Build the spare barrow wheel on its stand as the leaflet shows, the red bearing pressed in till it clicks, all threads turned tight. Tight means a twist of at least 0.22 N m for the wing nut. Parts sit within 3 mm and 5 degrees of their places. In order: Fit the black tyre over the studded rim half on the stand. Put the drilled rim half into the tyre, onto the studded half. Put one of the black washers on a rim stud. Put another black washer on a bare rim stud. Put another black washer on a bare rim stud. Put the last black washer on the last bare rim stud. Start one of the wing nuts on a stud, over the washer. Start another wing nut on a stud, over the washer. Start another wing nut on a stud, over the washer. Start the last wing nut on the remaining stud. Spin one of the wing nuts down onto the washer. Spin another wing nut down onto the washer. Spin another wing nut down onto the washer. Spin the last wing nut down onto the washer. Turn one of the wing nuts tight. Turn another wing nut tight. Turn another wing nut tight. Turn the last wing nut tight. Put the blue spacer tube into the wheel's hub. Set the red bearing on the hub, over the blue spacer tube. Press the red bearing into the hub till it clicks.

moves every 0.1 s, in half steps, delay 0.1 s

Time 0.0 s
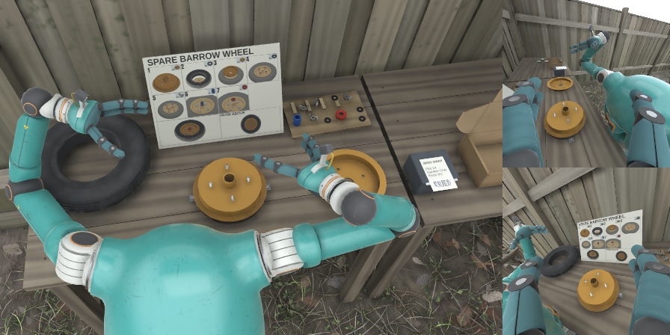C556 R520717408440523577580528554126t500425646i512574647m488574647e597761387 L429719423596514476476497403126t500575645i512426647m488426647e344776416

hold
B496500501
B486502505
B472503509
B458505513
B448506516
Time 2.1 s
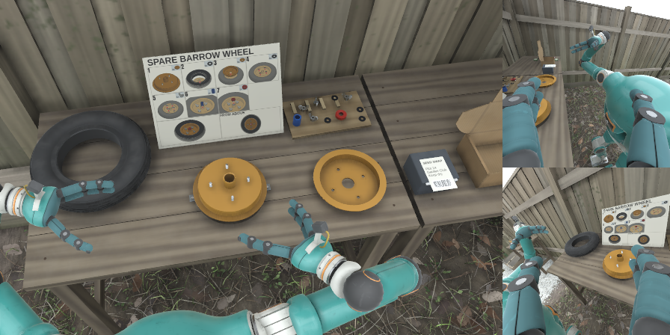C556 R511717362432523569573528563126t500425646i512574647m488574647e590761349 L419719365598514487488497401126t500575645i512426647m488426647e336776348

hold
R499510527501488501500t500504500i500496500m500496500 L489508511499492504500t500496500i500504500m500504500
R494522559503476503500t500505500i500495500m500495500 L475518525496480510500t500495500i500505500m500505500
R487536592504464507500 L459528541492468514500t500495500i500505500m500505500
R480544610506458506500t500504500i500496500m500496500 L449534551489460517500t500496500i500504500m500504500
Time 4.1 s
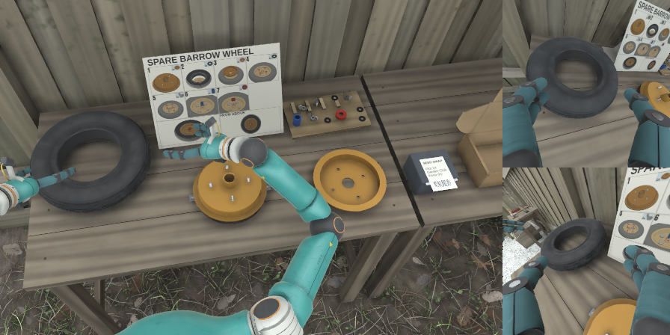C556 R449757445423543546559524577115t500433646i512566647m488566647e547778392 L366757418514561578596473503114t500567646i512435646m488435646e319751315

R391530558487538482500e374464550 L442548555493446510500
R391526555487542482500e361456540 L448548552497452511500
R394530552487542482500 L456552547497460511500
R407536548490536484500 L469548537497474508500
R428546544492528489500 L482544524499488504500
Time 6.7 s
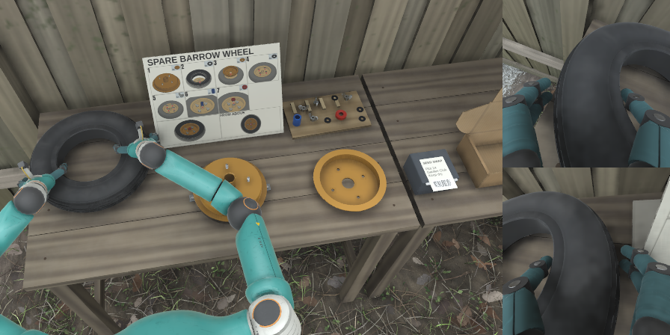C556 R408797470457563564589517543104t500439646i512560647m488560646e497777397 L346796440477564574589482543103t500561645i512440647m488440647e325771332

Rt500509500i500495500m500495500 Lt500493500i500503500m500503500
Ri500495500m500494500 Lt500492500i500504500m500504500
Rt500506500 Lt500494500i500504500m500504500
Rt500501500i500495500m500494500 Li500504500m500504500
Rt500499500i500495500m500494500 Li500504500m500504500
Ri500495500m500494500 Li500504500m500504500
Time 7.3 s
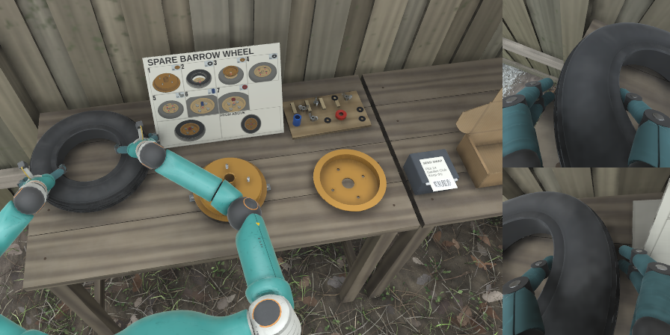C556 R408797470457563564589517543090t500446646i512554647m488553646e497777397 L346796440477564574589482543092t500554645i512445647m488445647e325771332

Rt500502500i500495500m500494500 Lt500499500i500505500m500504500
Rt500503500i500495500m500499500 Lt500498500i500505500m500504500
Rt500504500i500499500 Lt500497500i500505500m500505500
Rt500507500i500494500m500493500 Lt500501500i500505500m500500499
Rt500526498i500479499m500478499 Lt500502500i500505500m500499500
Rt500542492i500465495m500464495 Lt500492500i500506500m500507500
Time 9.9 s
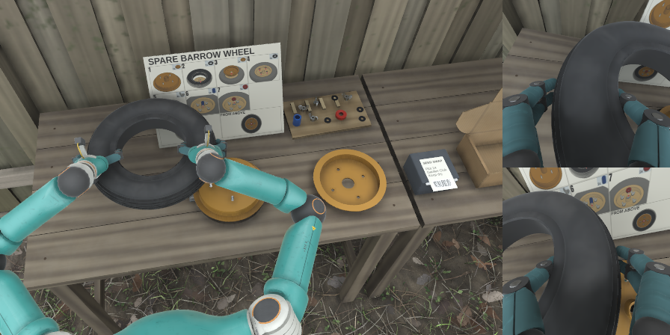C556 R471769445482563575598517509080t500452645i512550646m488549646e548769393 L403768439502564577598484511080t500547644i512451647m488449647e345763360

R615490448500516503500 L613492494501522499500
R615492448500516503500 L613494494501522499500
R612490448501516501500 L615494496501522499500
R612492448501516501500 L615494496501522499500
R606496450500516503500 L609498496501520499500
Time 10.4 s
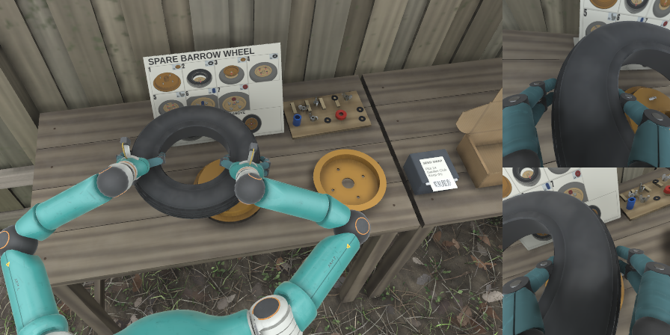C556 R503768432496563577598516491080t500452645i512550646m488549646e574763375 L434767438516564575598483494080t500547644i512451647m488449647e363763372

R586516459500512503500 L589520496501518499500
R561536470500508503500e557502418 L564540496501514499500
R530540484e528518452 L531544497
R508532494 L508534500
R499518499 L497520500
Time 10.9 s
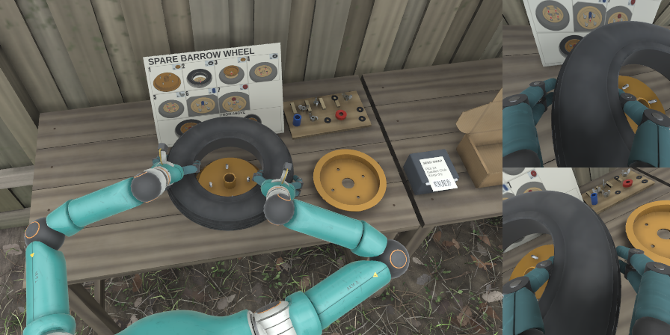C556 R520776425504564577597516481080t500452645i512550646m488549646e586762358 L453775437523564574597483484080t500547644i512451647m488449647e372767375

R497508497 L496512499
hold
R497496500
hold
hold
R496510499 L496510499
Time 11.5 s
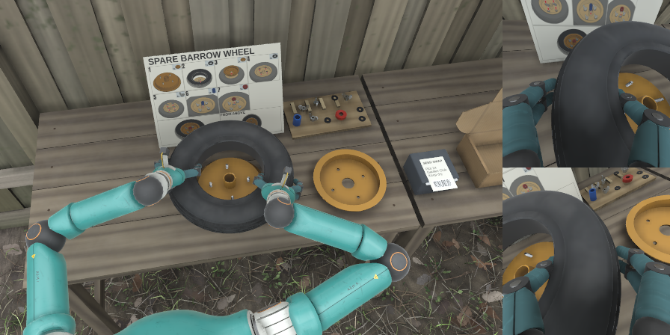C556 R520779425504564577597516481080t500452645i512550646m488549646e586763358 L453778437523563574597483484080t500547644i512451647m488449647e372769375

R496524499 L493526499
R494536500 L494538500
R496538499 L494538500
R496536499 L496538499
R499532499 L496534499
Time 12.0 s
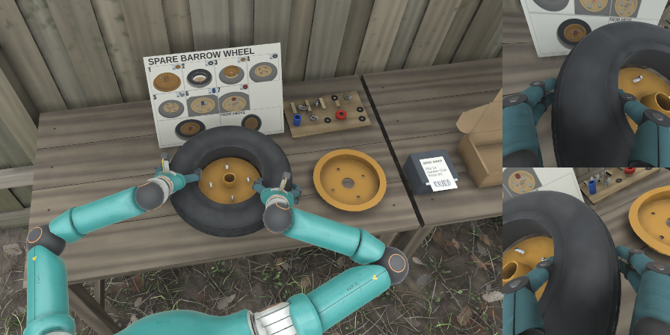C556 R520788425504564577597516481080t500452645i512550646m488549646e586769357 L452787437524563574597483484080t500547644i512451647m488449647e370775374

R499526499501498501500 L497526497
R497518497 L496520499
R496508499 L496508499
R497502500500496503500
hold
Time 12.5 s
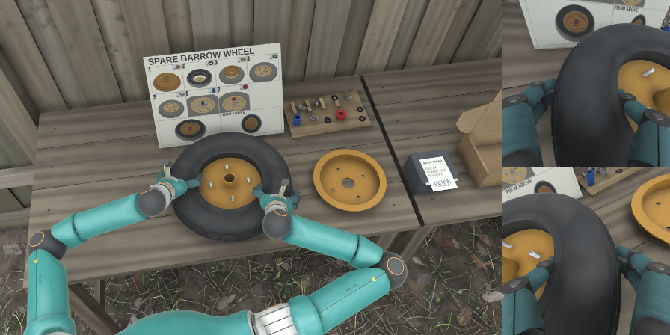C556 R520793425505563577597517481080t500453645i512550646m488549646e586772356 L452792437523563574597483484080t500547644i512451647m488449647e370777373

hold
R497504500t500534494i500468496m500468495 L497508500t500466494i500532496m500532496
R497498500t500512500i500489500m500489500 L497502500t500488500i500511500m500511500
R497478497t500499500i500501500m500501500 L496480496t500501500i500499500m500499500
R497454494t500498500i500502500m500502500e508440494 L496452493t500502500i500498500m500498500
R496426490t500497500i500503500m500502500e507420496 L496420490t500503500i500497500m500498500
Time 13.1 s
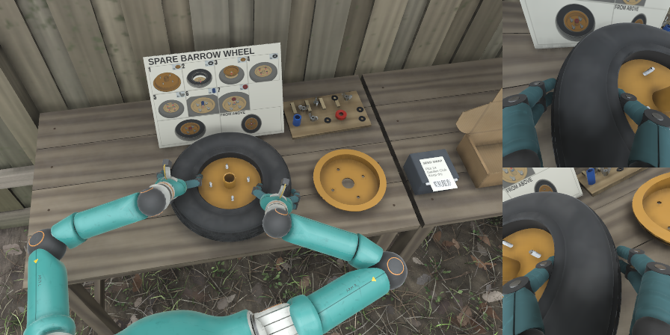C556 R519791424504564577597517481084t500451645i512552646m488552646e587767356 L452790437523564573597483484084t500549645i512449647m488446647e370774373

R496418484t500497500i500504500m500502500e501434499 L494412483t500504500i500496500m500498500e500472506
R499420487t500487500i500511500m500510500 L482416482t500513500i500490500m500491500e492450503
R508422494499500499500t500480500i500518500m500518500 L465426479500498503500t500511501i500492500m500493500
R540436511497498486500t500481502i500516501m500516501 L429446472501494504500m500497500
R575456530494500475500t500489501i500512500m500512500 L400472462503490506500
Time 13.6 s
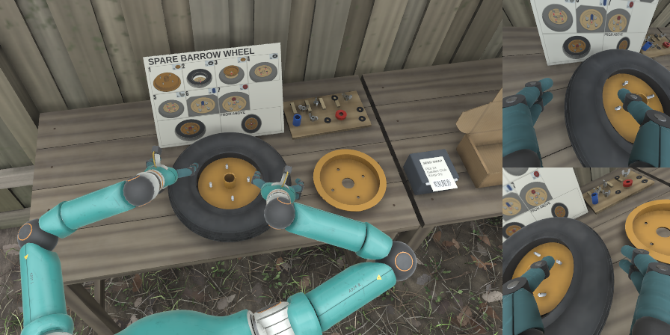C556 R521770422504563577597515482113t500435645i512566647m488566647e587753355 L446768432523563574597484484103t500560645i512441647m488439647e364763373

R596474537492506475500t500493500 L384484460504488507500
R606484535494514480500 L383486459504488510500
R610494528496526487500 L381486460504490510500
R612502521496536493500 L383484459503490508500
R610510517496542499500 L383484459504488507500
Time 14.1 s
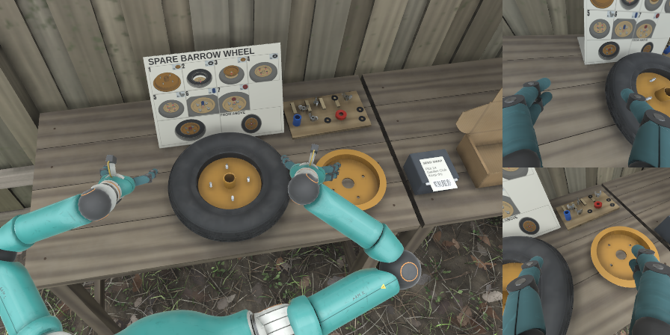C556 R548765431525566571595497470126t500425646i512574647m488574647e590758351 L414763421510561579599492493104t500562645i512440647m488440647e340760355

R609516513496548504500 L384484460504488507500
R592526507497546508500e504490487 L391486465503490508500
R568534503497538508500e504496490 L404486469501490507500
R538532501499522504500e503504494 L431490476503492506500
R513528501e503512497 L458494486
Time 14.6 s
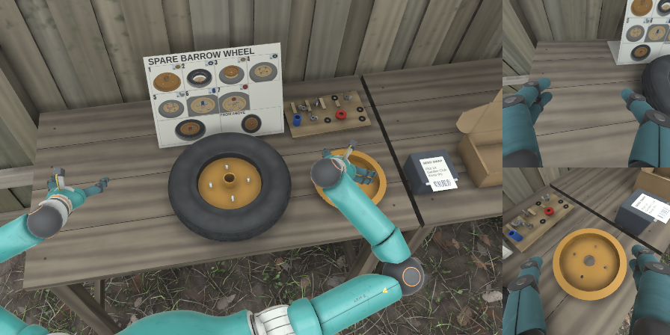C556 R572771433544571555578500437126t500425646i512574647m488574647e591759348 L385759411498558581600499503104t500562645i512440647m488440647e324754331

R501518501500502500500 L476496493501498501500
R499512501 L487500496
L496500499
R500502500
hold
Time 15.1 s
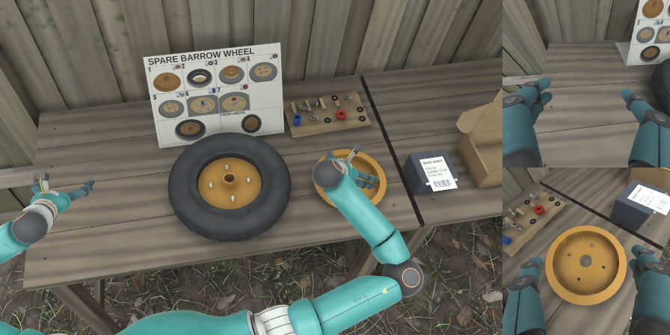C556 R573774433545571554577500436126t500425646i512574647m488574647e591760348 L380759409497557582600500504104t500562645i512440647m488440647e322753326

L500500500
R501504501
R504528510
R510554518
R516570527
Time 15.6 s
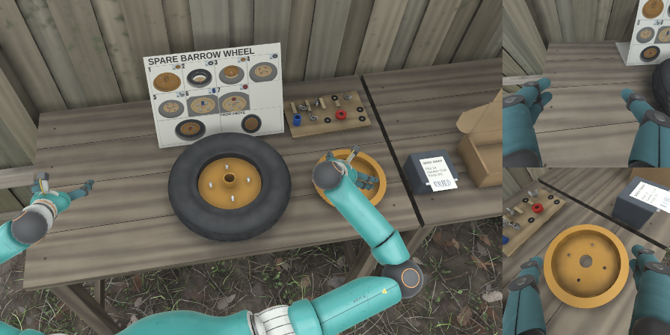C556 R574780435545571554577500436126t500425646i512574647m488574647e591762348 L380759409497557582600500504104t500562645i512440647m488440647e322753326

R516578530
R511576523
R510568516e499534499
R507558510e497532500
R504550507e497526500
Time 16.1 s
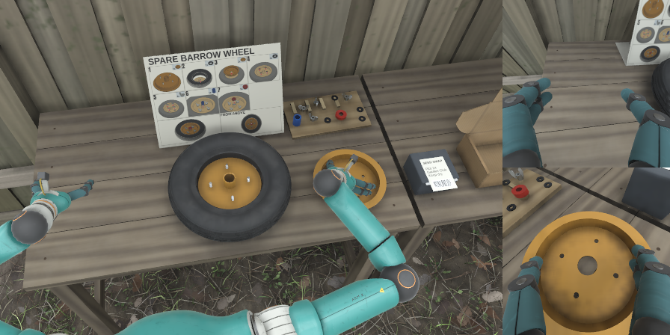C556 R577799441545571554577500436126t500425646i512574647m488574647e591770347 L380759409497557582600500504104t500562645i512440647m488440647e322753326

R504528504
R501510501
R500500500
hold
Rt500493496i500507496m500506497
Rt500484490i500519489m500519490
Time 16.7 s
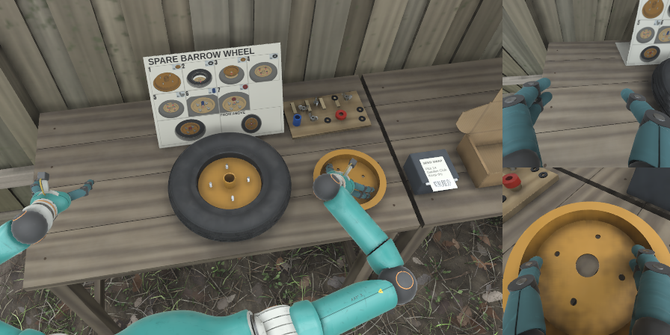C556 R577803442545571554577500436126t500424645i512575646m488575646e591772347 L380759409497557582600500504104t500562645i512440647m488440647e322753326

Rt500482489i500524486m500526485
Rm500520488
Rt500487491i500519487m500521484
Rt500483487i500522483m500523481
Rt500479484i500522483
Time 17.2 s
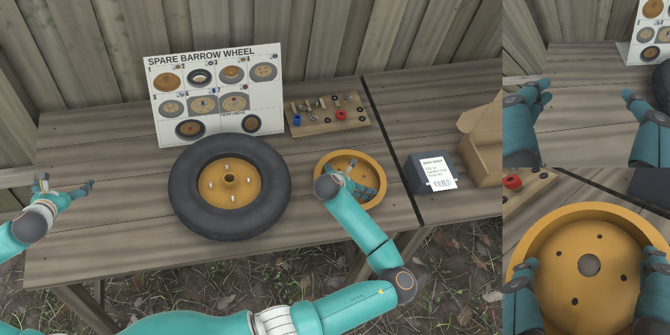C556 R577803442544571555577501436126t500421642i512588640m488589640e591772347 L380759409497557582600500504104t500562645i512440647m488440647e322753326

Rt500477484
Rt500473483i500520484m500521482
Rt500471482i500522482
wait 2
R500472500
R500440500
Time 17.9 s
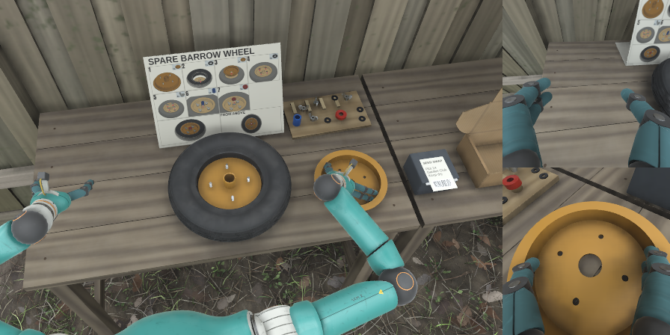C556 R577803441544571555577501436126t500422642i512588640m488589640e591771347 L380759409497557582600500504104t500562645i512440647m488440647e322753326

R499410501
R493400499499498499500
R476398496497490500500
R455408494496482501500e493450513
R426432492492472503500e492458514
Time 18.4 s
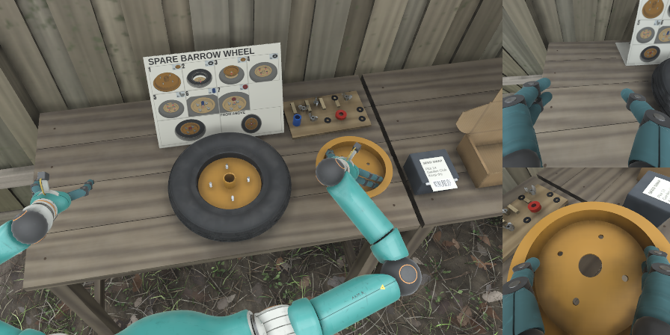C556 R574779441542572556580500440126t500422642i512588640m488589639e590757350 L380759409497557582600500504104t500562645i512440647m488440647e322752326

R404458489490462504500e490468516
R390480489490456504500
R385492487493454504500
R383500487496452504500
R384500489497452503500e484516535
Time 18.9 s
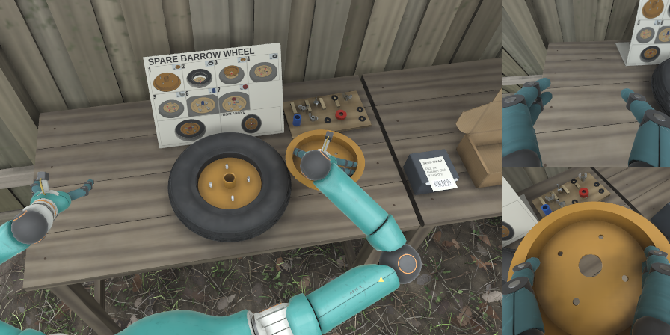C556 R546771438518577561597499474126t500422642i512588640m488589639e587750354 L380759409497557582600500504104t500562645i512440647m488440647e322753326

R384500489499452504500
R381500489500452506500
R383500487503452503500
R383500487506452503500
R384500489507452504500
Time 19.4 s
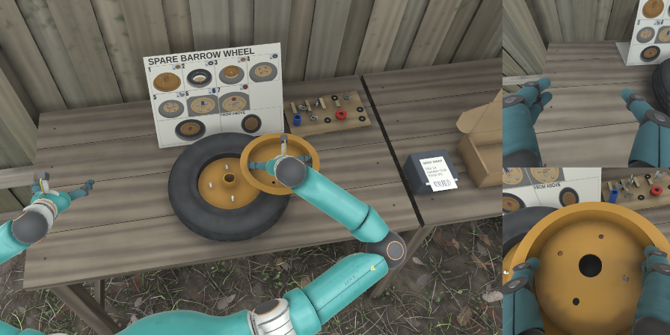C556 R514771434488577563598501519126t500422642i512588640m488589639e580759368 L380759409497557582600500504104t500562645i512440647m488440647e322752326

R387500489508454503500
R393506489510456504500
R405516490510462504500
R442526493507478501500
R477530497504490501500
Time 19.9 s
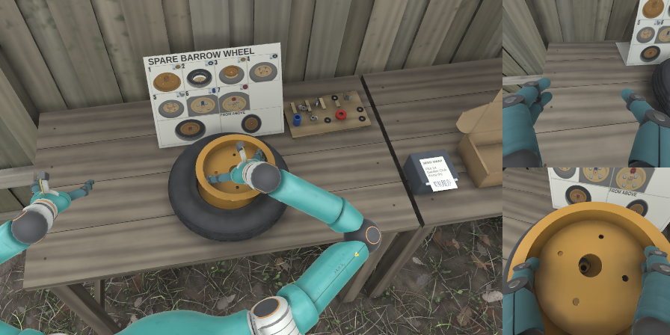C556 R485774431461571559584500555126t500422642i512588640m488589639e570768378 L380759409497557582600500504104t500562645i512440647m488440647e322752326

R496524499
R500512500
R500504500
hold
hold
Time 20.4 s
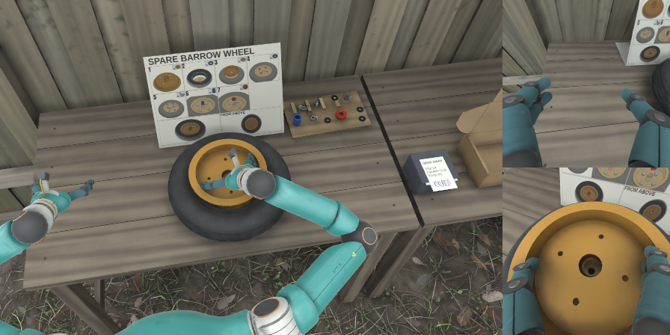C556 R483778431460570558582500557126t500422642i512588640m488589639e571770377 L380759409497557582600500504104t500562645i512440647m488440647e322752326

hold
R506506500497502503500
R508514500497502506500
R507518501 L500500500
R501516501
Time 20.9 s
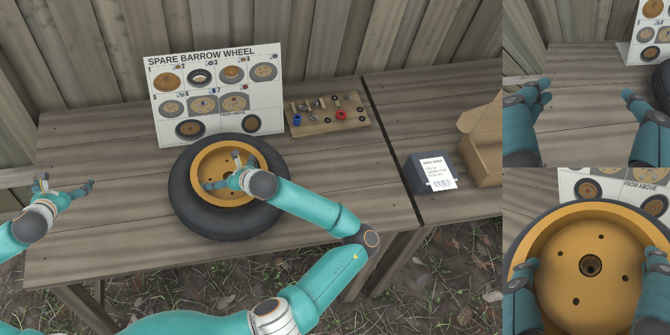C556 R485781431458570558583503556126t500422642i512588640m488589639e573771375 L380759409497557582600500504104t500562645i512440647m488440647e322752326

R500512500
R501508499
R500502500
hold
hold
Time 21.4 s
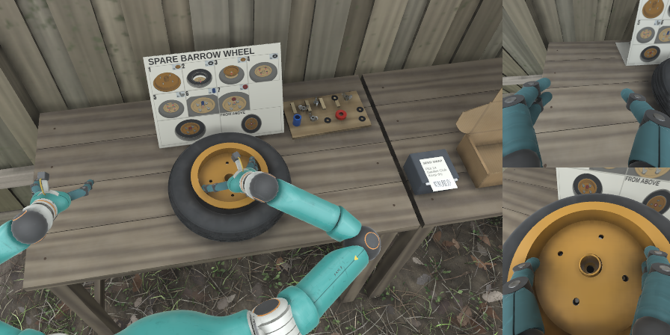C556 R484783431458570558583503556126t500422642i512588640m488589639e573772374 L380759410497557582600500504104t500562645i512440647m488440647e322752326

R500504497
R499512499
R499518499
R499520499
R501522499
R501520499
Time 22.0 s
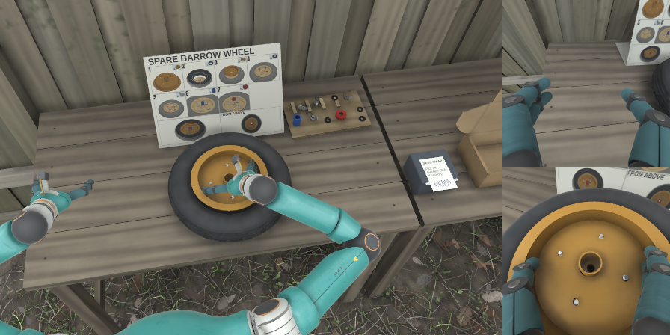C556 R484787431458570558583503556126t500422642i512588640m488589639e574775373 L380759410497557582600500504104t500562645i512440647m488440647e322752326

R500512500
hold
Rt500482490i500514489m500512490
Rt500477486i500520484m500515487
Rt500492497i500493503m500487505
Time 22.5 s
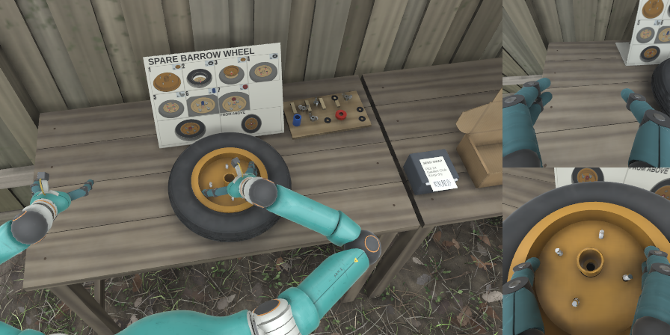C556 R484789431458570558583503556126t500422642i512589639m488589640e574775373 L380759409497557582600500504104t500562645i512440647m488440647e322752326

R501500501t500516503i500473507m500473507
R500494500t500517503
R499478499t500517503
R500462500t500508501i500486501m500486501
R504440501t500504500i500487500m500488500
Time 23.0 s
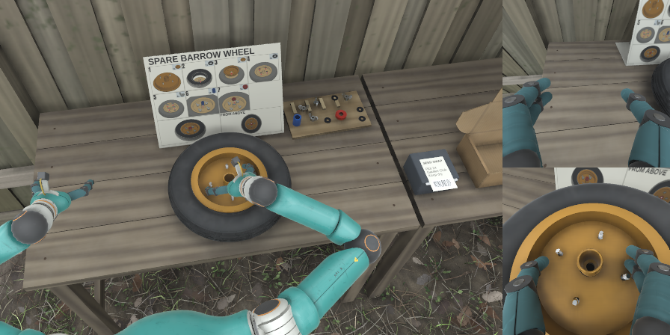C556 R484786431459570558583503556109t500437645i512563646m488563647e573773374 L380759409497557582600500504104t500562645i512440647m488440647e322752326

R510428501501502501500t500503500i500487500m500489500
R527428501504510501500i500488500m500489500
R547438501508518503500t500504500i500487500m500488500e521470482
R566458501516526504500t500507500i500487500m500488500e541478456
R579480503518530504500t500510500i500488500m500488500e551484438
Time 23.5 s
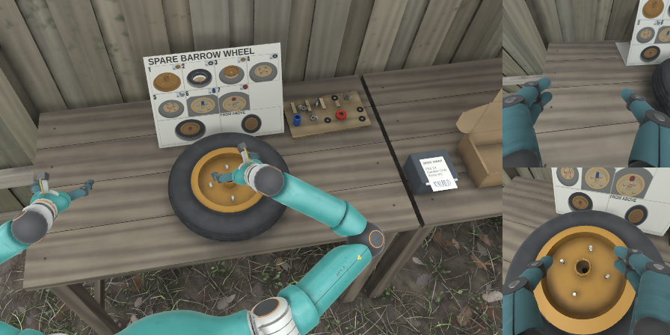C556 R492769432463566565588502548086t500442646i512544646m488546647e578765370 L380759409497557582600500504104t500562645i512440647m488440647e322753326

R568490503518526504500t500511500i500488500m500488500
R548494503513520504500t500511500i500488500m500488500
R524498501t500510500i500488500m500488500
R508500500t500510500i500488500m500488500
R501500499501500499500t500511500i500488500m500488500
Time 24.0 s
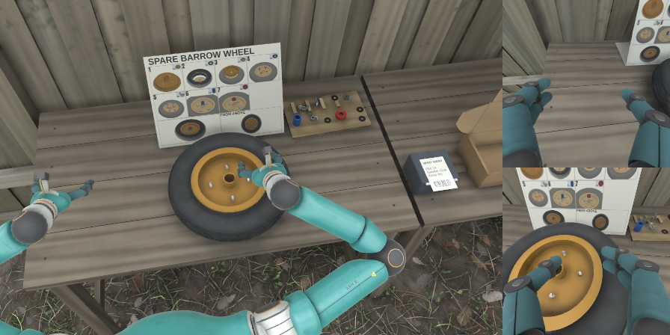C556 R506766432474558577595500532054t500457646i512527646m488529647e584763361 L380759409497557582600500504104t500562645i512440647m488440647e322753326

R500500500t500512500i500495500m500489500
Rt500512500i500495500m500494500
Rt500512500i500497500m500495500
Rt500513500m500498500 B500499501
Rt500511497i500492498m500491497 B500497502
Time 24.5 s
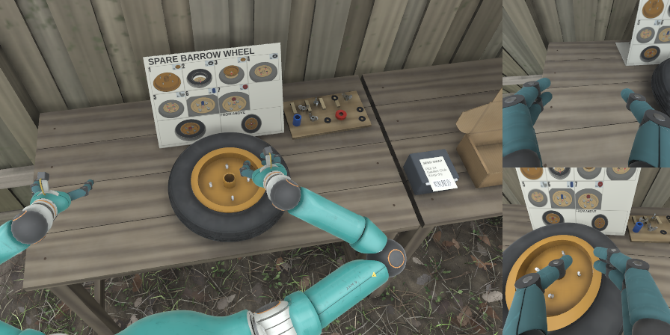C556 R506766432474557578595500532026t500474646i512517647m488518647e584763361 L380759409497557582600500504104t500562645i512440647m488440647e322753326

Rt500501500i500499500m500499500 B501494504
Rt500504499i500497499m500497499 B501490506
Rt500515494i500490496m500490496 B501487508
Rt500502501i500502501m500503501 B501484510
Rm500504501 B501482512
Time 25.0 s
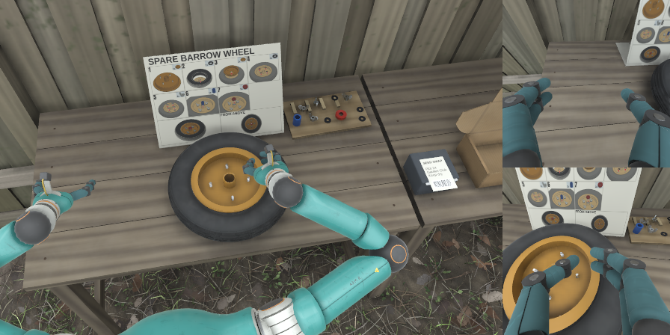C556 R507767435472557577594500534005t500488642i512510644m488510644e588763366 L382759409495557582600500506104t500562645i512440647m488440647e327753324

B501479514
Rt500497501i500504501 B502476516
B502474517
B502472519
B502470520
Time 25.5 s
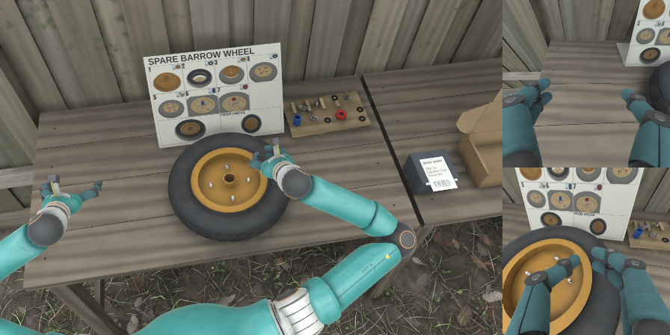C556 R511767441468557575592500539016t500483645i512516647m488516646e595763377 L388759408490557581599500512104t500562645i512440647m488440647e338753319

B503468521
B503466522
B503465524
B503464525
B503463525
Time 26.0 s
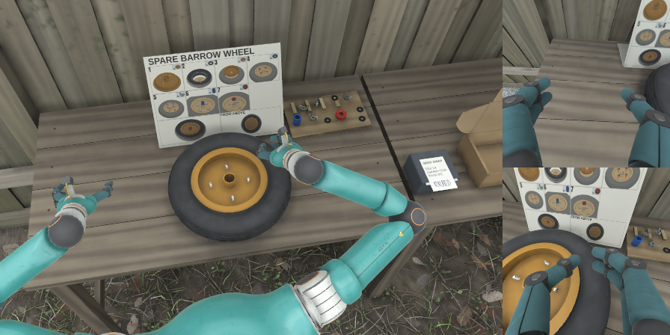C556 R515767449462557572588500547016t500483645i512516647m488516646e605763394 L395759406483557580598500520104t500562645i512440647m488440647e353753314

B503461525
B503461526
B503461526
B503461526
B503461526
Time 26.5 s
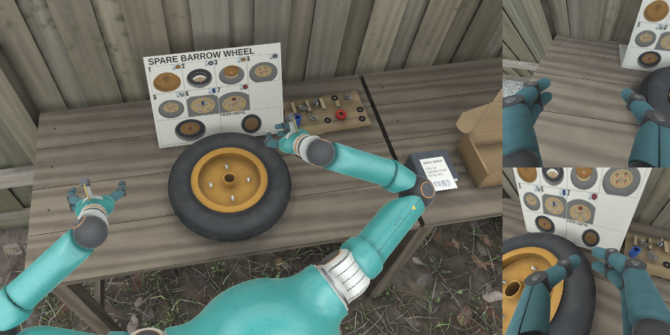C556 R519766460455557568583500555016t500483645i512516647m488516646e614763413 L404759405476557578595500530104t500562645i512440647m488440647e371753309

B504461526
B504461525
B503462524
B503464524
B503466523
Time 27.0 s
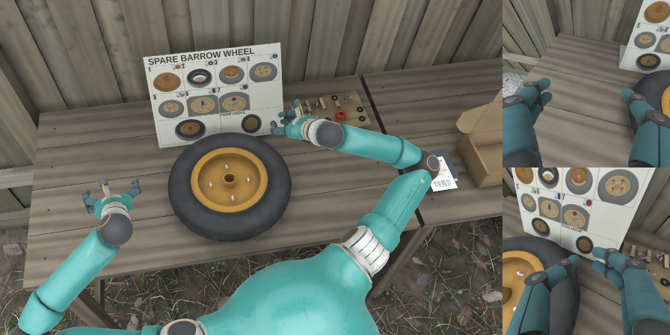C556 R523767471448557564578500563016t500483645i512516647m488516646e621763434 L413759405468557576592500539104t500562645i512440647m488440647e390753307

B502467522
B502468521
B502470520
B502472519
B502475517
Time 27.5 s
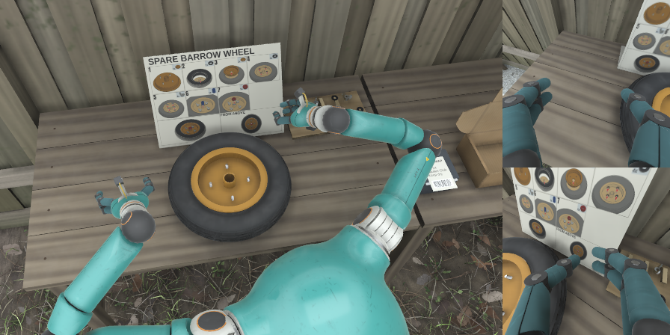C556 R524767480443557559572500569016t500483645i512516647m488516646e626763450 L421759406462557573589500546104t500562645i512440647m488440647e405753305

B502477515
B502480513
B501482512
B501485510
B501488508
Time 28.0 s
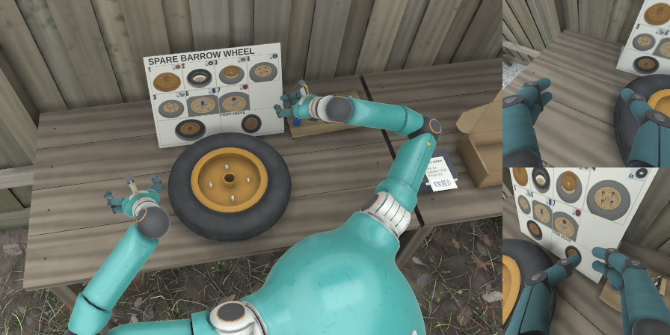C556 R525767486440557556568500573016t500483645i512516647m488516646e628763461 L425759407458557571586500551104t500562645i512440647m488440647e414753306

B501492506
B500495504
hold
hold
hold
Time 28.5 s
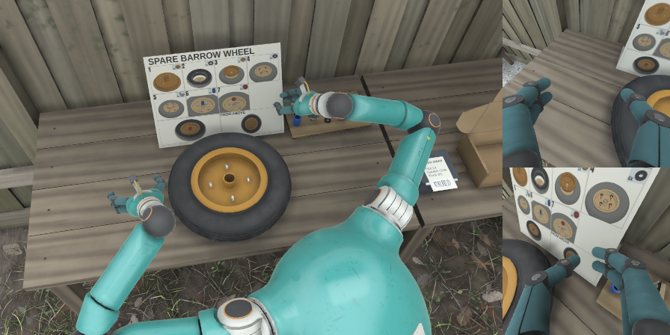C556 R525766488439557555567500574016t500483645i512516647m488516646e628763464 L427759407457557570585500552104t500562645i512440647m488440647e416753305

hold
hold
hold
R504498504482512490500e469488517
R508494506463524480500e431488535
